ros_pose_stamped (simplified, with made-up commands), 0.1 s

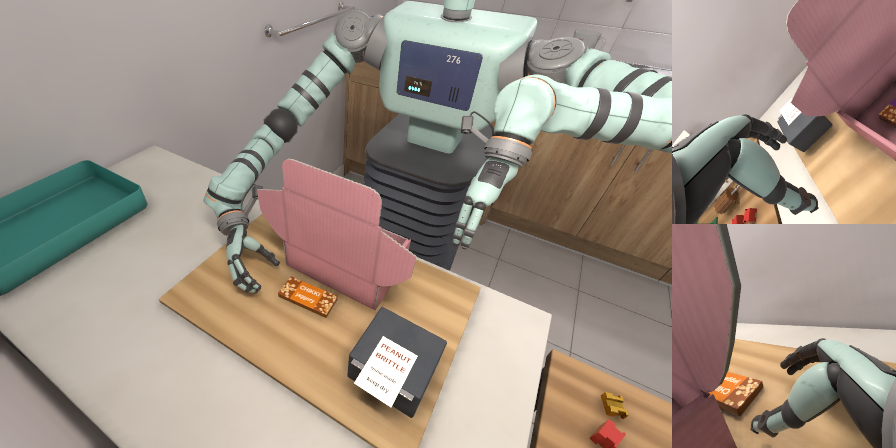R 614 -115 42, -9 81 -58, 98 18 10, 65, tips 13 1 105, 17 78 106, 4 78 106. L 454 208 210, 0 0 -100, -100 0 0, 69, tips 13 1 105, 18 -80 105, 4 -80 105. Base. Camera 940 244 600, -64 -38 -67, -53 85 2
right_pose: {position: {x: 0.6142, y: -0.1155, z: 0.0421}, orientation: {x: -0.552, y: -0.695, z: -0.327, w: 0.324}}
right_gripper: {position: 0.0647}
right_thumb: {thumb_x: 0.0130, thumb_y: 0.0007, thumb_z: 0.1048}
right_index: {index_x: 0.0174, index_y: 0.0775, index_z: 0.1056}
right_middle: {middle_x: 0.0038, middle_y: 0.0785, middle_z: 0.1056}
left_pose: {position: {x: 0.4540, y: 0.2083, z: 0.2095}, orientation: {x: 0.707, y: -0.707, z: -0.001, w: 0.000}}
left_gripper: {position: 0.0689}
left_thumb: {thumb_x: 0.0128, thumb_y: 0.0013, thumb_z: 0.1047}
left_index: {index_x: 0.0177, index_y: -0.0802, index_z: 0.1055}
left_middle: {middle_x: 0.0035, middle_y: -0.0801, middle_z: 0.1052}
base: {forward: 0.0000, left: 0.0000, turn_left: 0.000}

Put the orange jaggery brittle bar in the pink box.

right_pose: {position: {x: 0.6142, y: -0.1145, z: 0.0425}, orientation: {x: -0.552, y: -0.695, z: -0.327, w: 0.323}}
right_thumb: {thumb_x: 0.0131, thumb_y: 0.0008, thumb_z: 0.1048}
right_index: {index_x: 0.0174, index_y: 0.0777, index_z: 0.1055}
right_middle: {middle_x: 0.0038, middle_y: 0.0776, middle_z: 0.1056}
left_pose: {position: {x: 0.4541, y: 0.2081, z: 0.2095}, orientation: {x: 0.707, y: -0.707, z: -0.001, w: 0.001}}
left_thumb: {thumb_x: 0.0129, thumb_y: 0.0015, thumb_z: 0.1047}
left_index: {index_x: 0.0177, index_y: -0.0804, index_z: 0.1054}
left_middle: {middle_x: 0.0035, middle_y: -0.0808, middle_z: 0.1052}
base: {forward: 0.0001, left: 0.0000, turn_left: 0.000}
